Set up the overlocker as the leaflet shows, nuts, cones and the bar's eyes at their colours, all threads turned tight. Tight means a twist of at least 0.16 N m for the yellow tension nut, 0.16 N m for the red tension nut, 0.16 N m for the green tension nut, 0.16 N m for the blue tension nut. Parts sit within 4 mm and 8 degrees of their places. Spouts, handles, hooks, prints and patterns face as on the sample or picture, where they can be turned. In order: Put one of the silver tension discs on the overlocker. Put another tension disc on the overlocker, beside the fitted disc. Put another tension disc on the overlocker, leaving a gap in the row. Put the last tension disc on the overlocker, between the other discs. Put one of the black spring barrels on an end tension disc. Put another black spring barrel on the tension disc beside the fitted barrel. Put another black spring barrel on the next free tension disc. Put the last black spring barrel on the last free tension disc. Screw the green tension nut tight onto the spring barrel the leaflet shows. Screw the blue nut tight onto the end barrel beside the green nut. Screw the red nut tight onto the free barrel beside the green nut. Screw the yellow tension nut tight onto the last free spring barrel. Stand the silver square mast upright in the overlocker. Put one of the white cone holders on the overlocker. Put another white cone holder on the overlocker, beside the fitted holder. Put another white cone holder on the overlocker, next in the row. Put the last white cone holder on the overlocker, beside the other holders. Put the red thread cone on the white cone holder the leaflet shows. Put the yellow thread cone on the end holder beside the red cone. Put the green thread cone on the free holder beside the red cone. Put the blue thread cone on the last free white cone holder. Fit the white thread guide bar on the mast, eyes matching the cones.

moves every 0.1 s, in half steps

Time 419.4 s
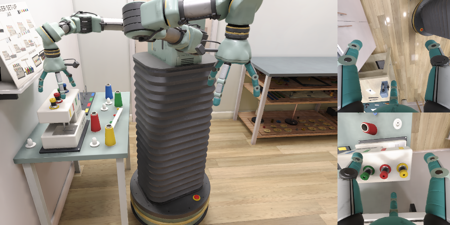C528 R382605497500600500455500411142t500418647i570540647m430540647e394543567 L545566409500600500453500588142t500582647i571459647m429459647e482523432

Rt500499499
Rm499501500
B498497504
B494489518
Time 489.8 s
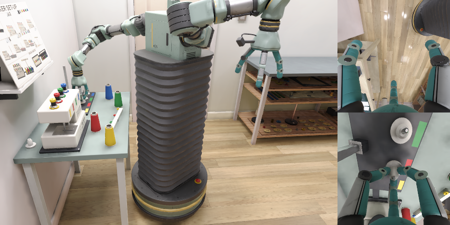C528 R366662598501600497598499479016t500483646i515508646m487507647e389572659 L580566448500600500432500574142t500582647i571459647m429459647e513523453

R502526502i492494496m509495496
R502516500
R502508502
hold
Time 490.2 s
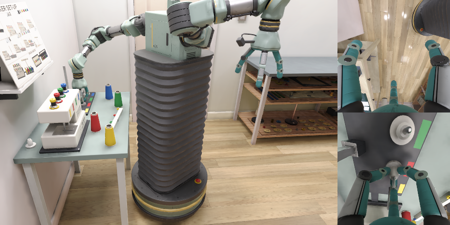C528 R366665598500600497598499479016t500483646i515508646m487508647e390574658 L580566448500600500432500574142t500582647i571459647m429459647e513523453

R502500502
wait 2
Rt500504498i496497498m505497498
Rt500499500i499500500m501500500
Rt500498500i501501500m499501500
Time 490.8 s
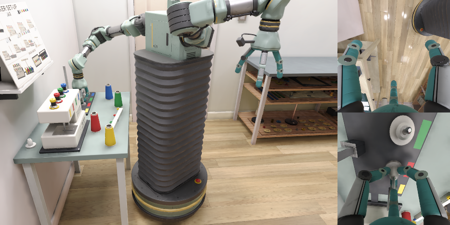C528 R366666598500600497598499479018t500483646i515509646m486508647e390574658 L580566448500600500432500574142t500582647i571459647m429459647e513523453

Rt500497500i502501500m498501500
Rt500497500i504502500m497502500
Rt500496500i504503500m494504499
Ri503502500m495503499
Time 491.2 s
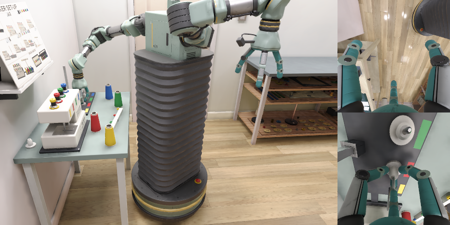C528 R366666598500600497598499479027t500478646i519511646m482511647e390574658 L580566448500600500432500574142t500582647i571459647m429459647e513523453

hold
hold
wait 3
R502478500t500496500i504502500m496502500
R502456500
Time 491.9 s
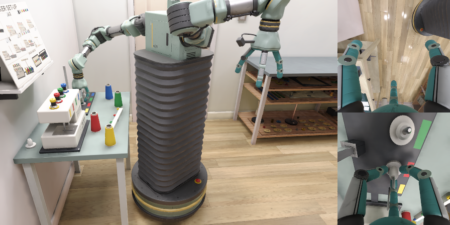C528 R366665598500600497598499479031t500476646i520512646m480512646e390574658 L580566448500600500432500574142t500582647i571459647m429459647e513523453

R502432500m497501500
R502418502
R506408497
R513400490
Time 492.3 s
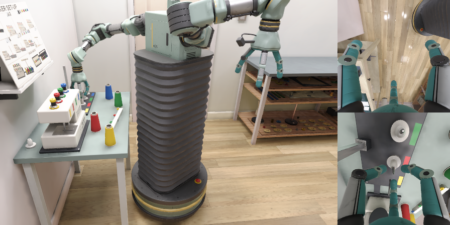C528 R366653598500600497598499479038t500473646i524514646m477513646e390568661 L580566448500600500432500574142t500582647i571459647m429459647e513523453

R522388483
R529376476
R533368471
R534366469
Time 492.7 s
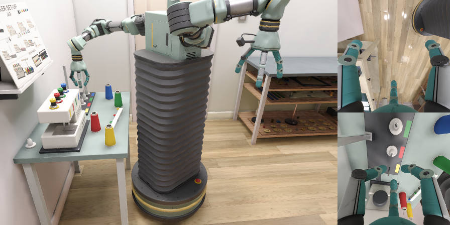C528 R370634594500600497598499479038t500473646i524514646m477513646e389562663 L580566448500600500432500574142t500582647i571459647m429459647e513523453

R534364469
R535364471
R535364471
R535364471500500500500
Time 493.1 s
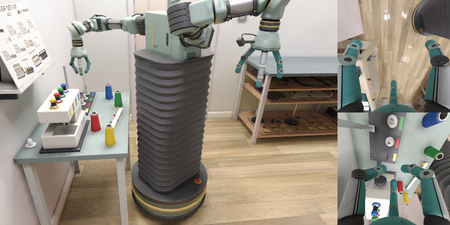C528 R376613589500600497598499479038t500473646i524514646m477513646e388556661 L580566448500600500432500574142t500582647i571459647m429459647e513523453

R534364469
R534364469
R535366471
R533370473
